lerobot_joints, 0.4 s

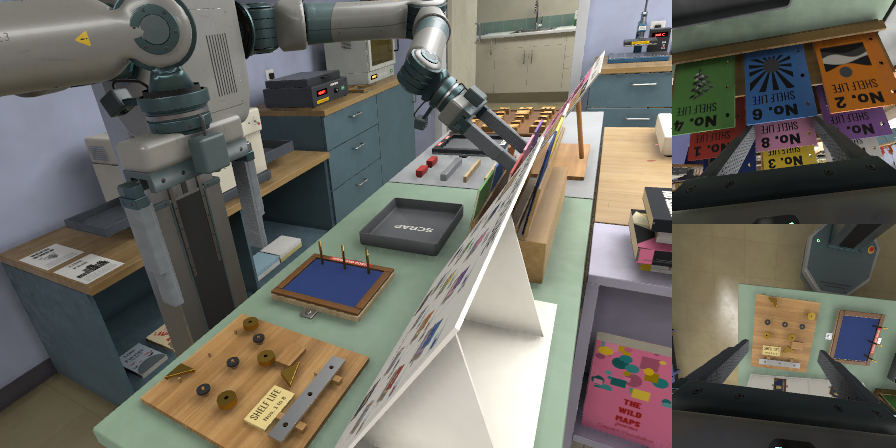R joints 90 67 -89 120 90 -91 53, 504 -370 186, 0 0 -100, 0 100 0, 128. L joints 88 41 -106 115 -152 71 -85, 727 201 159, 77 3 -64, -4 100 0, 107. Torso joints 788. Camera 891 -651 431, -53 73 -42, 83 54 -11
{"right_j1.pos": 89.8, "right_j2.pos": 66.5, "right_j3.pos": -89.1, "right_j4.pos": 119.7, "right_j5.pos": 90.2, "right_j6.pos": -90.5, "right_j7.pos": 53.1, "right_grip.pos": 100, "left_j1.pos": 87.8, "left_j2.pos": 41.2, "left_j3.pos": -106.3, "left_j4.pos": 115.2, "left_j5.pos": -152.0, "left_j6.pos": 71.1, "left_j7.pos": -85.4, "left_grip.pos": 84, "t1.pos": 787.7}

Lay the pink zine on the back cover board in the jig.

{"right_j1.pos": 89.8, "right_j2.pos": 66.5, "right_j3.pos": -89.1, "right_j4.pos": 119.7, "right_j5.pos": 90.1, "right_j6.pos": -90.5, "right_j7.pos": 53.1, "right_grip.pos": 100, "left_j1.pos": 89.5, "left_j2.pos": 41.3, "left_j3.pos": -105.8, "left_j4.pos": 115.4, "left_j5.pos": -149.8, "left_j6.pos": 71.4, "left_j7.pos": -86.6, "left_grip.pos": 76, "t1.pos": 787.8}
